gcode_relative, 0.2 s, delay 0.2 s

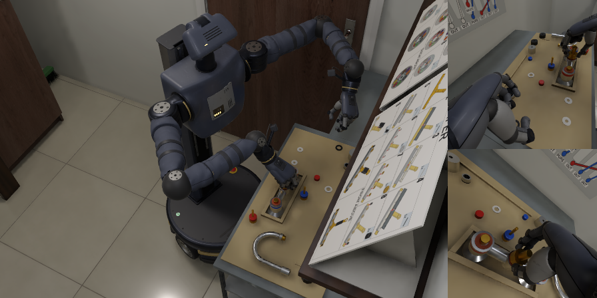R 483 -42 91, 0 1 -100, 96 29 0, 24, tips 15 26 124, 24 64 126, 6 65 125, -10 41 57, -22 42 51. L 457 252 140, -23 -44 -87, -88 47 0, 25, tips 16 -19 106, 16 -75 108, 6 -43 74, -10 -40 66, -21 -39 59. Base. Camera 1143 -833 1556, -49 40 -77, 69 73 -7

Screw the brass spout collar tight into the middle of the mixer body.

T1 G91 G1 X-0.7 Y-0.4 Z-0.2 A0.1 B0.3 C-23.1 S8.7
T2 G91 G1 X0.0 Y0.0 Z0.0 A0.0 B0.0 C0.0 S25.2
